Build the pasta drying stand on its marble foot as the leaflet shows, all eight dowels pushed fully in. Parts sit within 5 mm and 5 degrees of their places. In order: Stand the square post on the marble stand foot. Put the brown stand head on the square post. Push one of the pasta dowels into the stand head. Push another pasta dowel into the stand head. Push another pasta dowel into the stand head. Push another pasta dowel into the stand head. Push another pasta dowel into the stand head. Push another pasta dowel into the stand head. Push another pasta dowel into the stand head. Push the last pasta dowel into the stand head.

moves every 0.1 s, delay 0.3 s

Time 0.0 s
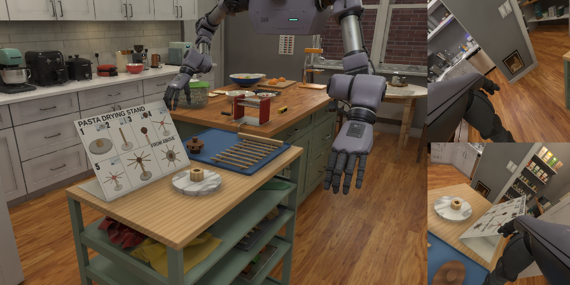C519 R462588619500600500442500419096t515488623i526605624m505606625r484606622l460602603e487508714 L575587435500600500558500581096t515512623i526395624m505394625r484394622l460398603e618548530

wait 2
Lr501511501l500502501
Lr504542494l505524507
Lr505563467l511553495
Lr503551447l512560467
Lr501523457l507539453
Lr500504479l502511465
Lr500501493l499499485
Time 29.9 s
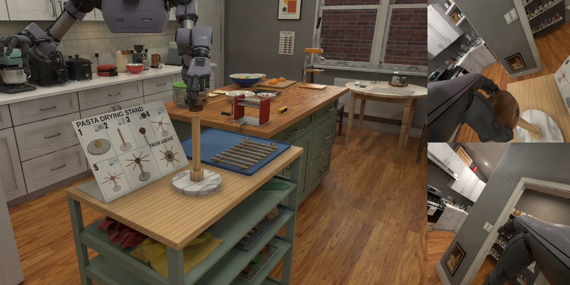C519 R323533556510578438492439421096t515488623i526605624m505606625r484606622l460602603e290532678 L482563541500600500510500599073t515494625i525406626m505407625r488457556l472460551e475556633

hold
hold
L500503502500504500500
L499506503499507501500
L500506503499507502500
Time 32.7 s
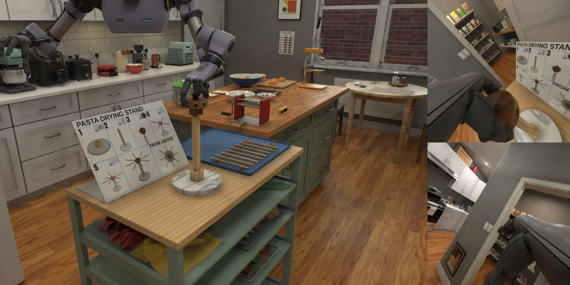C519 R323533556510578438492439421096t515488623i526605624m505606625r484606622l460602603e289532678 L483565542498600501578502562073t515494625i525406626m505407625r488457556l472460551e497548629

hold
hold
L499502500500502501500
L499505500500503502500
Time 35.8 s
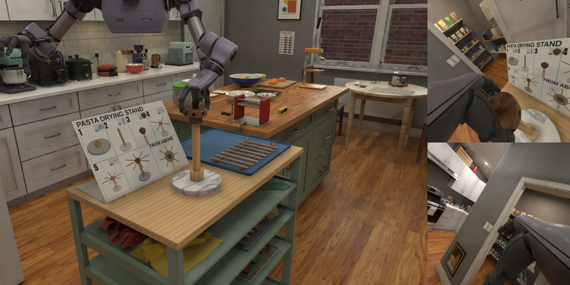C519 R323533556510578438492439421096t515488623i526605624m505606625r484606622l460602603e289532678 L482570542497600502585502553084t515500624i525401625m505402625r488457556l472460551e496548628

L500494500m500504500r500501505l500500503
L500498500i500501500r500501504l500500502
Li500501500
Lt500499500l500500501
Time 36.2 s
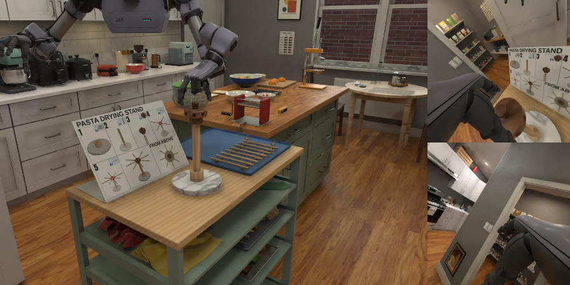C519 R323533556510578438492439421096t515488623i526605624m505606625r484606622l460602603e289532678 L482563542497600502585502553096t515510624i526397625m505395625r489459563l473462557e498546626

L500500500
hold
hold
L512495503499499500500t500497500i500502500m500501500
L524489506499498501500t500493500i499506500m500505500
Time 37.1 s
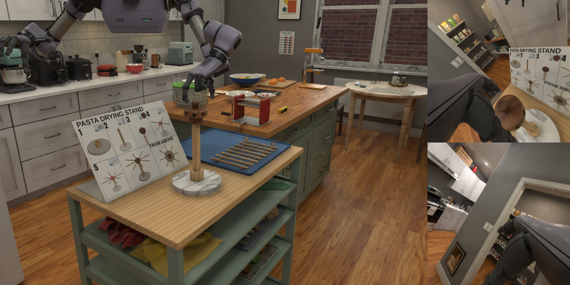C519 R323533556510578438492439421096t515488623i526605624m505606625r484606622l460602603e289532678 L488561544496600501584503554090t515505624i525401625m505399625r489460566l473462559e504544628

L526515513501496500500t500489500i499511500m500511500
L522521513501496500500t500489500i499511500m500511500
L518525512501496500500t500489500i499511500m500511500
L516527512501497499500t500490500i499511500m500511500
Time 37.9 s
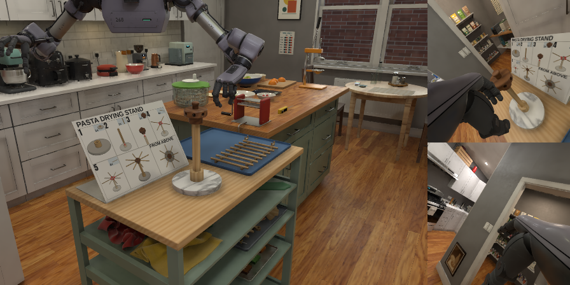C519 R323533556510578438492439421096t515488623i526605624m505606625r484606622l460602603e289532678 L509570554496600502578502563037t515479624i523428626m505426625r489460566l473462559e525535645

L508531512500497499500t500498499i500503499m500503499
L507531512500497499500t501488497i499507498m500506498r500500498l500500498
L507531513500496499500t500499500i500501500m500501500r500500501l500501500
L506530513500496500500t500497500i500502500m500502500r500501500l500500499
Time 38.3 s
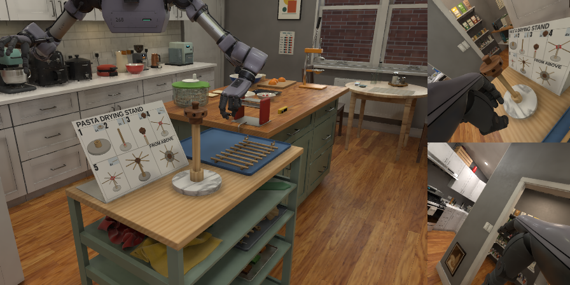C519 R323533556510578438492439421096t515488623i526605624m505606625r484606622l460602603e289532678 L514583559496600503575501567024t515473624i522435626m505434626r489460566l473462559e525536652

L507530513499497500500t499505502i500496501m500498501r500500501l500500501
L507530513499497499500
L506530513500496499500
L506531513500496499500
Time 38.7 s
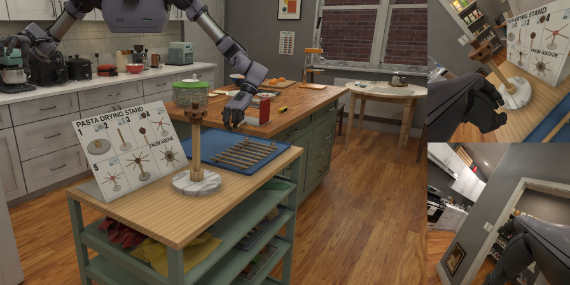C519 R323533556510578438492439421096t515488623i526605624m505606625r484606622l460602603e289532678 L517597564496600503571500571015t516468623i522438625m505437625r489460566l473463559e523539657

L506531512499496499500
L505531513498496498500
L504531512499495498500
L504531510499496498500
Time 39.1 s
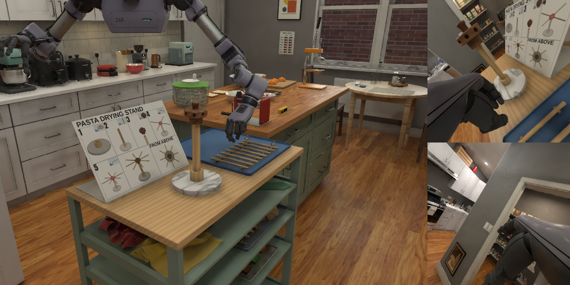C519 R323533556510578438492439421096t515488623i526605624m505606625r484606622l460602603e289532678 L519610570497600502567500574020t515470625i522435625m505436625r489460566l473462559e521542661

L505532507499497499500
L504532505499498499500
L502526502
L500520500
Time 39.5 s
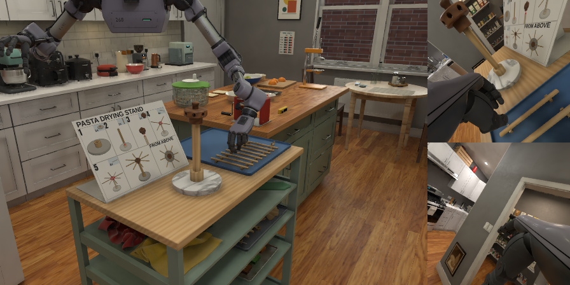C519 R323533556510578438492439421096t515488623i526605624m505606625r484606622l460602603e289532678 L521624575499600501562500578020t515470625i522435625m505436625r489460566l473462559e516545663

L500516500
L500513500
L500509500
L501504500
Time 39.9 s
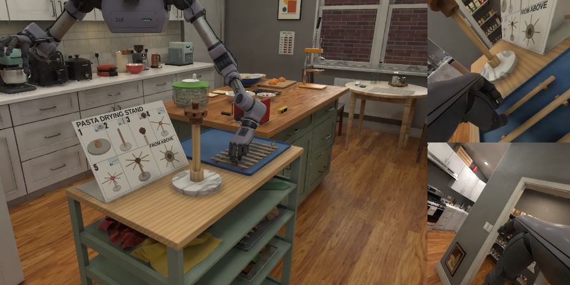C519 R323533556510578438492439421096t515488623i526605624m505606625r484606622l460602603e289532678 L523636576500600500561500579020t515470625i522435625m505436625r489460566l473462559e511548659

hold
L500500500
hold
hold
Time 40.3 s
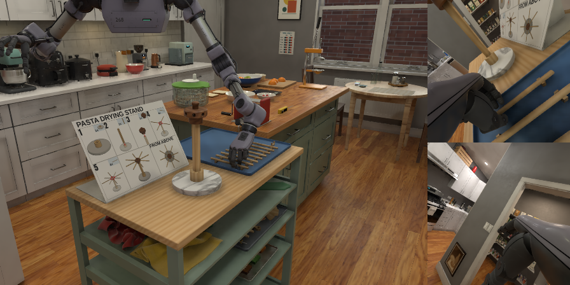C519 R323533556510578438492439421096t515488623i526605624m505606625r484606622l460602603e289532678 L523640576500600500561500579020t515470625i522435625m505436625r489460566l473462559e509549656

Lt500497500i500502500m500502500
Lt500494500i500505500m500505500
Lt500494500
Lt500494500i500505500m500505500
Lt500495500i500505500m500505500
Lt500495500i500505500m500505500
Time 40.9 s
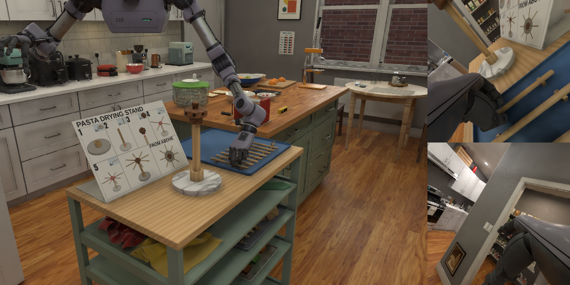C519 R323533556510578438492439421096t515488623i526605624m505606625r484606622l460602603e289532678 L523640576500600500561500579013t515467625i522438625m505439625r489460566l473462559e509549656

Lt500496498i500502499m500501499
L500501500t501489496i500504498m500503498r500500498l500500499
Lt502483493i499507497m500506496r500500497l500500497
Lt502482493i499508497m500508496
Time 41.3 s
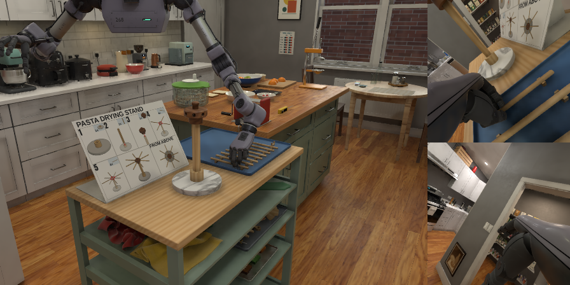C519 R323533556510578438492439421096t515488623i526605624m505606625r484606622l460602603e289532678 L523640576500600500561500579007t515464625i521442626m505443626r489460566l473462559e509549656

L500498500i499509497r500500497
L500489500t502484494r500500497l500500498
L500478500l500500498
L498470500r500500497l500500498
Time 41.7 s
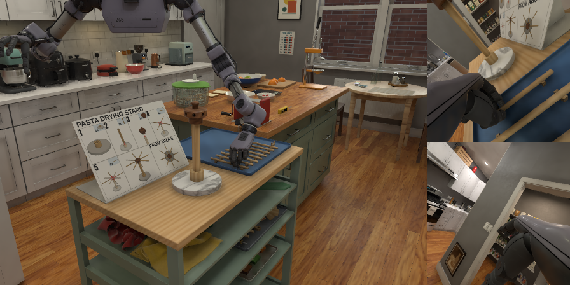C519 R323533556510578438492439421096t515488623i526605624m505606625r484606622l460602603e289532678 L523640576500600500561500579005t515462624i521442625m505443625r489460563l473462557e509549656

L492465499501502500500l500499498
L482460498501506500500
L471457497501509500500r500499498l500499498
L462459498502511500500
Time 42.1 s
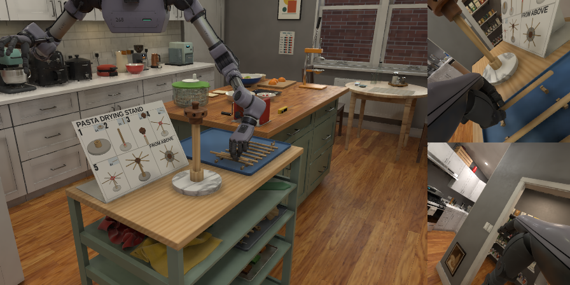C519 R323533556510578438492439421096t515488623i526605624m505606625r484606622l460602603e289532678 L522630576500600500561500579005t515462624i521442625m505443625r489460559l473462554e513547662

L457460498501511500500
L457463499500510500500r500499499l500499499
L455462501500509500500
L456462501499507500500
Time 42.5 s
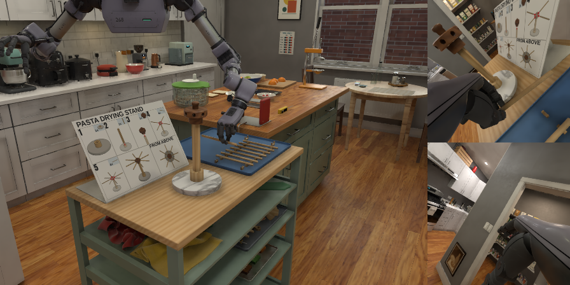C519 R323533556510578438492439421096t515488623i526605624m505606625r484606622l460602603e289532678 L509611575502600502571498570005t515462624i521442625m505443625r488459557l473461552e516545667

L458462501498505500500
L458461499498504500500
L459460495498502500500
L461459488499500502500
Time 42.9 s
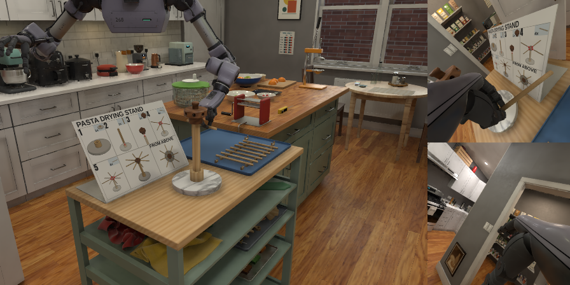C519 R323533556510578438492439421096t515488623i526605624m505606625r484606622l460602603e289532678 L490595575503600500579498561005t515462624i521442625m505443625r488458556l472460551e512548669

L465461481500499503500
L469467475501499502500
L475479474503498501500
L487495481
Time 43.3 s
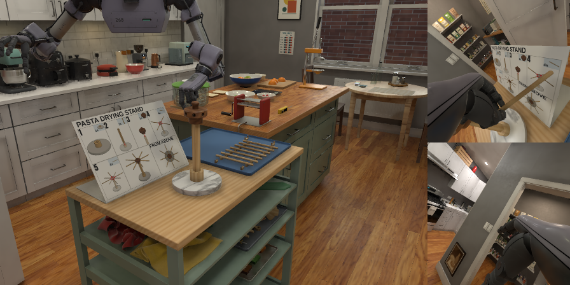C519 R323533556510578438492439421096t515488623i526605624m505606625r484606622l460602603e290532678 L473577572501600497580501560005t515462624i521442625m505443625r488458556l472460551e497556664

L498508488
L502510495501500500500
L501505497
hold
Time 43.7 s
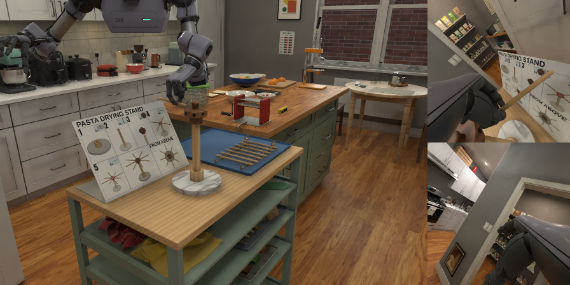C519 R323533556510578438492439421096t515488623i526605624m505606625r484606622l460602603e290532678 L464571563500600500579500561005t515462624i521442625m505443625r488458556l472460551e479559647

hold
hold
L502500498501500501500
L505499495502500502500
L506499494
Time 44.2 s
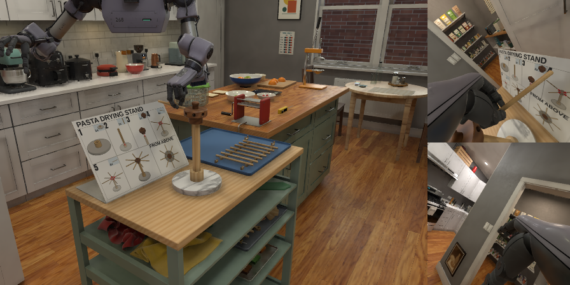C519 R323533556510578438492439421096t515488623i526605624m505606625r484606622l460602603e289532678 L465573562500600500579500561005t515462624i521442625m505443625r488458556l472460551e479559646

L504499495501500501500
L503500496
L504500496
L504500496
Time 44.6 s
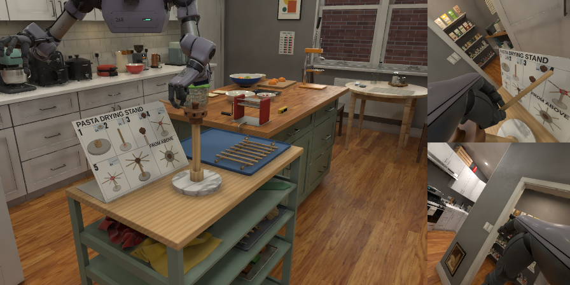C519 R323533556510578438492439421096t515488623i526605624m505606625r484606622l460602603e289532678 L466573560498600502579500561005t515462624i521442625m505443625r488458556l472460551e482558645

L503500496
hold
L501500499
hold
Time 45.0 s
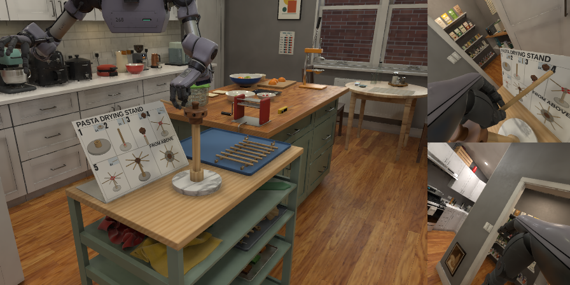C519 R323533556510578438492439421096t515488623i526605624m505606625r484606622l460602603e289532678 L468573558498600503579500561005t515462624i521442625m505443625r488458556l472460551e484557643

hold
hold
L503500497
L506500493
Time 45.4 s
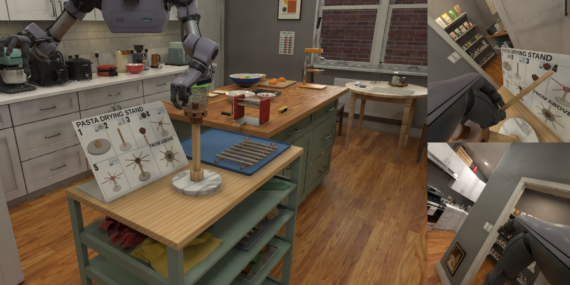C519 R323533556510578438492439421096t515488623i526605624m505606625r484606622l460602603e289532678 L468573558498600503579500561005t515462624i521442625m505443625r488458556l472460551e485557642

L508499491
L507500492500501499500
L506500494
L505500495499500500500
L503500497
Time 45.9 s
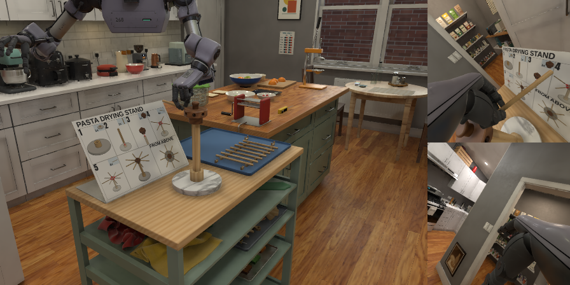C519 R323533556510578438492439421096t515488623i526605624m505606625r484606622l460602603e289532678 L470573555498600503579500561005t515462624i521442625m505443625r488458556l472460551e487556640

L500500500500500500500
L498500502
L498500502
L498500502
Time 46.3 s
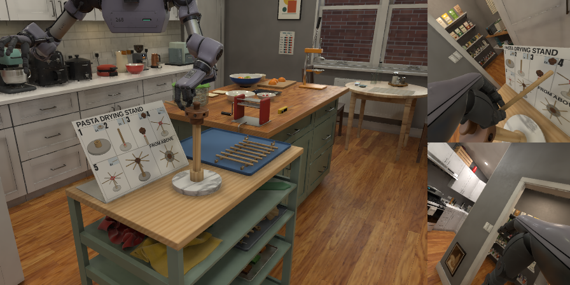C519 R323533556510578438492439421096t515488623i526605624m505606625r484606622l460602603e289532678 L473573553498600502579500561005t515462624i521442625m505443625r488458556l472460551e488555639

hold
hold
hold
L501500500t501492497i500505498m500504498
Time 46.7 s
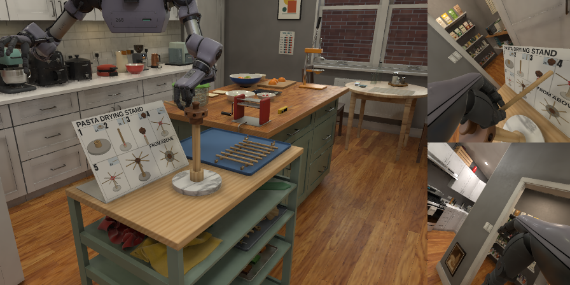C519 R323533556510578438492439421096t515488623i526605624m505606625r484606622l460602603e289532678 L472573554498600502579500561005t515462624i521442625m505443625r488458556l472460551e488555639

L501500499t501500500i500501500m500501500
L501500499t500501500i500499500m500499500
hold
L501499499t500500499i500499500m500498500
L501497499i500498500
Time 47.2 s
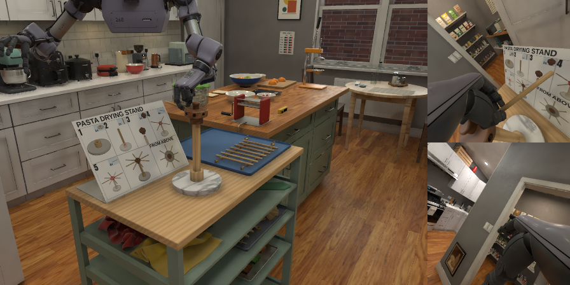C519 R323533556510578438492439421096t515488623i526605624m505606625r484606622l460602603e289532678 L472573554498600502579500561007t515464624i521442626m505442625r488458556l472460551e488555639

L500487500t500505500i500495500m500495500
L501478502t500507501r500501504l500501504
L508477509499500500500r500502506
L516482519498500499500t500503500r500502507l500501505
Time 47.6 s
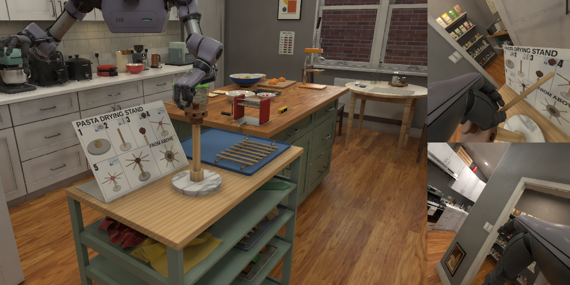C519 R323533556510578438492439421096t515488623i526605624m505606625r484606622l460602603e289532678 L472572553498600502579500561009t515464624i522440626m505440625r488458556l472460551e488555639

L524502530499500498500r500501505l500501504
L529521536500501498500r500500504l500501504
L529534536501500499500
L528540532502498499500
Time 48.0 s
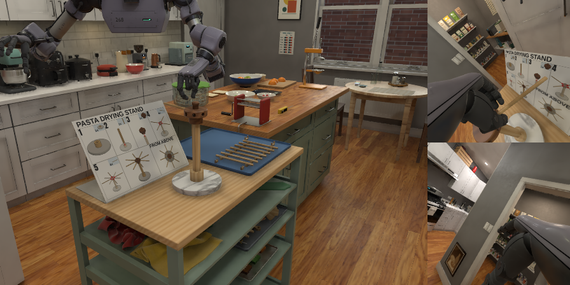C519 R323533556510578438492439421096t515488623i526605624m505606625r484606622l460602603e289532678 L477563559500600500579500561020t515470624i522436626m505436625r489460563l473462556e497552641

L526545529503497500500
L526546526502497501500
L526546527501496501500
L526544528501495501500
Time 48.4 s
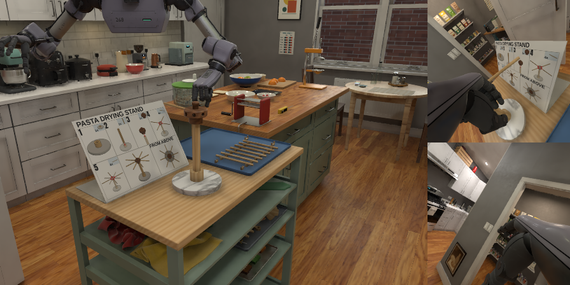C519 R323533556510578439492439421096t515488623i526605624m505606625r484606622l460602603e289532678 L489578574502600502578497562020t515471624i522436626m505436625r489460566l473462559e518544663

L526544529500494501500
L526544529499494501500
L525544529499493500500
L525544529499492500500
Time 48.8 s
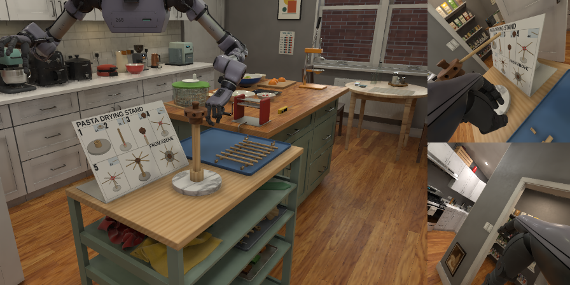C519 R323533556510578438492439421096t515488623i526605624m505606625r484606622l460602603e289532678 L501598586500600505574497567020t515471624i522436626m505436625r489460566l473462559e525536677

L523545529498491500500
L521545526497491499500
L513541517498494499500
L507536508499497499500
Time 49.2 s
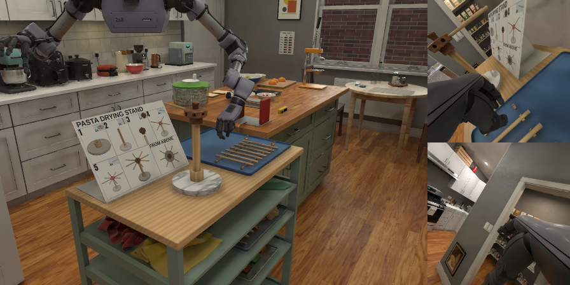C519 R323533556510578438492439421096t515488623i526605624m505606625r484606622l460602603e289532678 L511618599499600503566499575020t515471624i522436626m505436625r489460566l473462559e526533685

L502528501
L500521501
L500512500
L501506500500500499500
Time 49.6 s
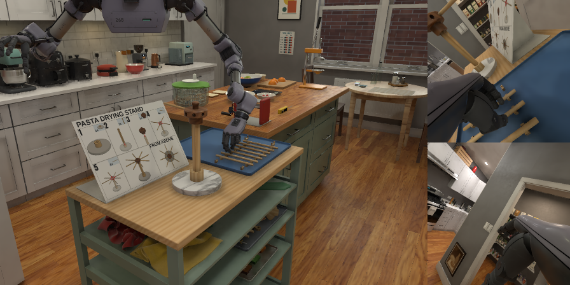C519 R323533556510578438492439421096t515488623i526605624m505606625r484606622l460602603e289532678 L517635605499600500560500580020t515471624i522436626m505436625r489460566l473462559e519539688

hold
hold
hold
Lt500497500i500504500m500503500
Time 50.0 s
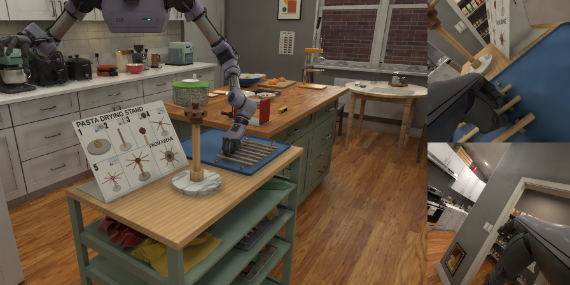C519 R323533556510578438492439421096t515488623i526605624m505606625r484606622l460602603e289532678 L517640605500600500560500580020t515471624i522436626m505436625r489460566l473462559e515543685

Lt500496500i499506500m500505500
L500501500t500496500i499506500m500505500
Lt500496500i499506500m500505500
Lt500496500i499506499m500505500
L500500500t500496500i500501499m500505500
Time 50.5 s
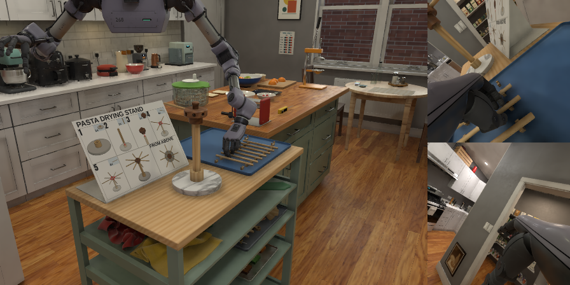C519 R323533556510578438492439421096t515488623i526605624m505606625r484606622l460602603e289532678 L517640605500600500560500580013t515468624i522440626m505440625r489460566l473462559e515543685

Lt501500500i500503499m500501499
Lt501494498i500506498m500503498r500500499l500500499
Lt501487495i499509497m500506496r500500497l500500497
Lt501483494i499510497m500508496
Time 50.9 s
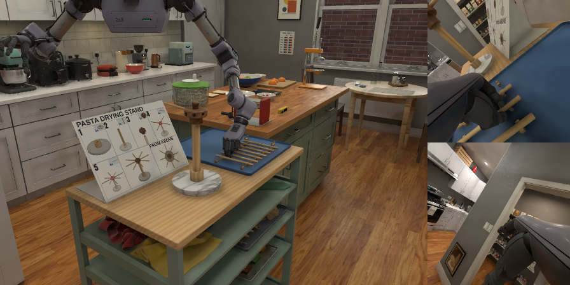C519 R323533556510578438492439421096t515488623i526605624m505606625r484606622l460602603e289532678 L516640605500600500560500580007t515465625i521442626m505443626r489460566l473462559e515543685

L500493500r500500497
L500482500i499511497r500500497l500500498
L500472499i499510496l500500498
L498465497501499500500r500500497l500500498
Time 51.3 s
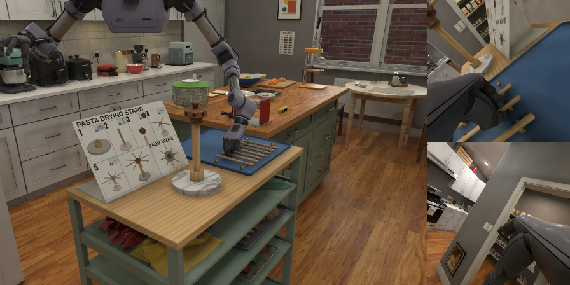C519 R323533556510578438492439421096t515488623i526605624m505606625r484606622l460602603e289532678 L516640605500600500560500580005t515464624i521444626m505444625r489460563l473462557e515543685

L495460487502495500500r500499497l500499498
L492457474504489500500
L490455463505483499500t503484494r500499498l500499498
L489455460505479497500
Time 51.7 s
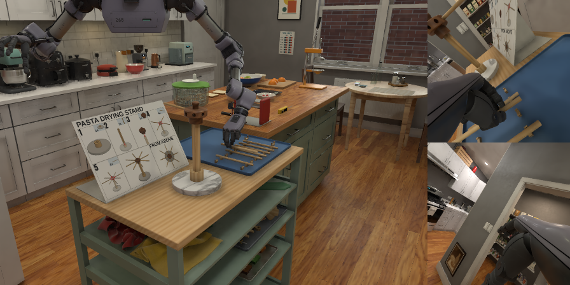C519 R323533556510578438492439421096t515488623i526605624m505606625r484606622l460602603e289532678 L516627604501600501559499581005t514464624i521444626m505444625r489460560l473462555e521536689

L489455460504476496500r500499498l500499498
L489455461501473495500
L490453462499470496500
L491451465497468497500
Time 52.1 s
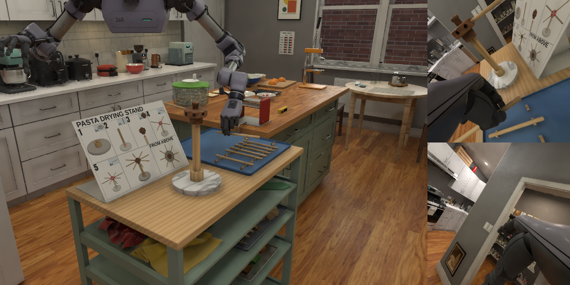C519 R323533556510578438492439421096t515488623i526605624m505606625r484606622l460602603e289532678 L512607589502600508536491593005t515464624i521444625m505444625r488459557l473461552e523536686

L493451467496466497500
L492451468495464498500
L491458470495466500500
L490468473495468501500
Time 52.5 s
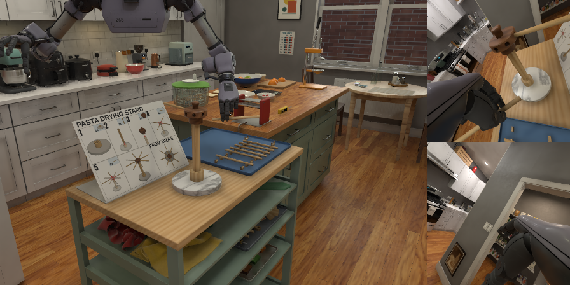C519 R323533556510578438492439421096t515488623i526605624m505606625r484606622l460602603e290532678 L509586573504600507491493599005t515464624i521444626m505444625r488458556l472460551e511547676

L489485479497476502500
L489503486499487501500
L493511492
L496509496500499500500
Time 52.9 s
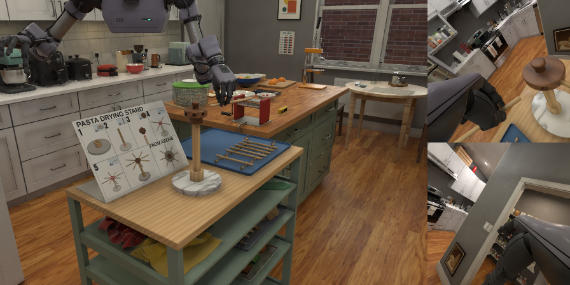C519 R323533556509578438492439421096t515488623i526605624m505606625r484606622l460602603e290532678 L505570561500600500445500583005t515464624i521444626m505444625r488458556l472460551e488558656

L499504498
hold
hold
hold
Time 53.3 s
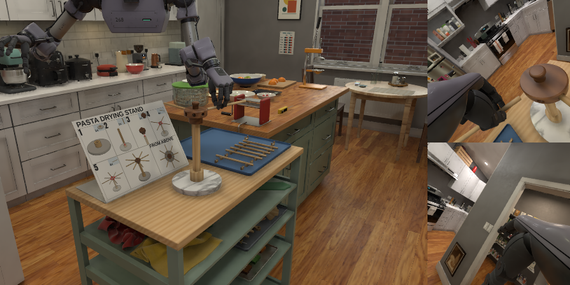C519 R323533556510578438492439421096t515488623i526605624m505606625r484606622l460602603e289532678 L502573557500600500439500579005t515464624i521444626m505444625r488458556l472460551e478560650

L497500497500499500500
L494500495500498501500
L492500494499498501500
L494500496
L495501496
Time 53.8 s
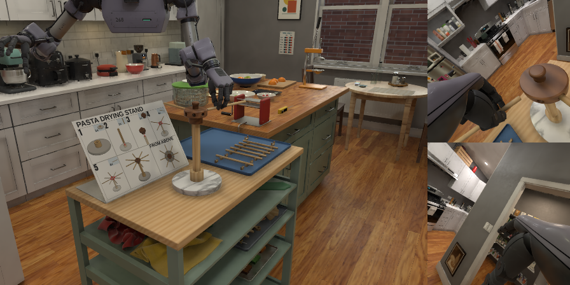C519 R323534556510578438492439421096t515488623i526605624m505606625r484606622l460602603e289532678 L502573557500600500438500579005t515464624i521444626m505444625r488458556l472460551e478560650

L496500496
L497500497
hold
hold
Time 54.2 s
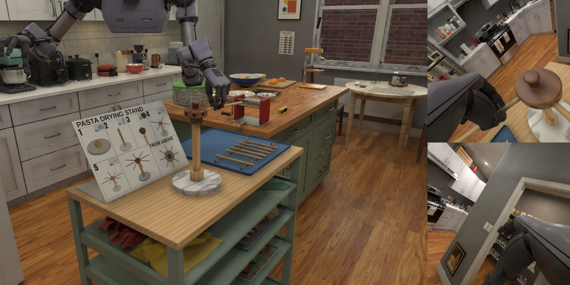C519 R323533556510578438492439421096t515488623i526605624m505606625r484606622l460602603e289532678 L499573555499600499437500577005t515464624i521444626m505444625r488458556l472460551e473560647

hold
hold
L496499497
L492499493
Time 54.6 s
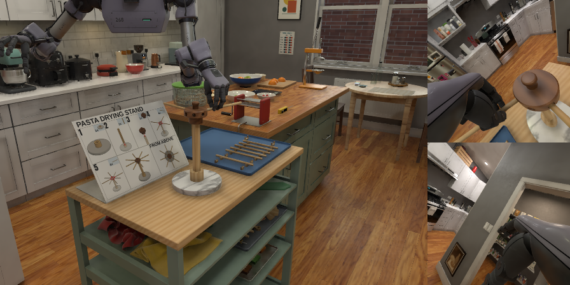C519 R323533556510578438492439421096t515488623i526605624m505606625r484606622l460602603e289532678 L498573554499600499437500578005t515464624i521444626m505444625r488458556l472460551e472560647

L491500492
L492500493
L493500494
L493500495
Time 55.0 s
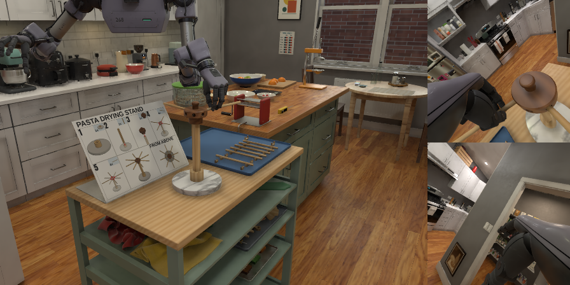C519 R323533556510578438492439421096t515488623i526605624m505606625r484606622l460602603e289532678 L497573553499600499437500577005t515464624i521444626m505444625r488458556l472460551e470560645

hold
L500500500
L502500502
L503500502
